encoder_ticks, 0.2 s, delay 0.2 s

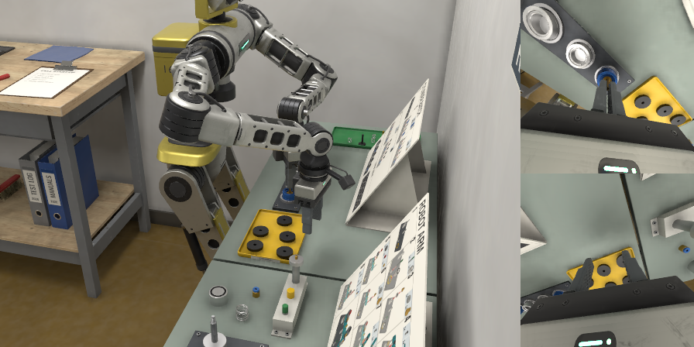R joints 103 80 -122 115 -96 72 -132, 353 -371 93, 0 0 -100, -23 -97 0, 52. L joints 62 -13 -90 89 63 -95 128, 265 -149 61, -1 0 -100, 45 -89 -1, 5. Torso joints 434. Base. Camera 476 -1458 821, -19 85 -48, 98 21 -1
3225,2959,655,3356,954,2863,549,52,2750,1901,1020,3059,2760,963,3500,5,434,0,0,2048

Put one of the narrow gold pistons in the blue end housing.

3226,2959,655,3356,954,2863,549,52,2739,1903,1009,3050,2748,976,3495,0,434,0,0,2048
